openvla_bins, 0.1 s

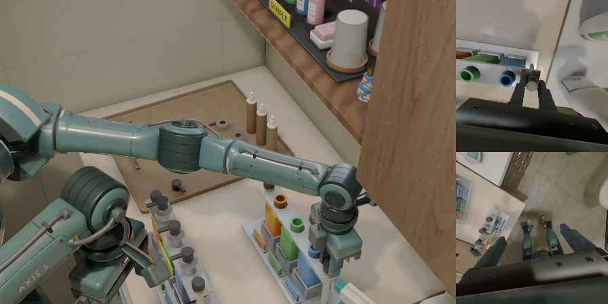R -148 207 829, 2 74 68, -39 63 -67, 110. L 191 211 1129, 2 74 67, 34 63 -70, 25. Base. Camera 1063, -2 -74 -67

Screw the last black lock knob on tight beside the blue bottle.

128 128 128 128 128 128 255 128 128 128 128 149 147 38 128 128 128
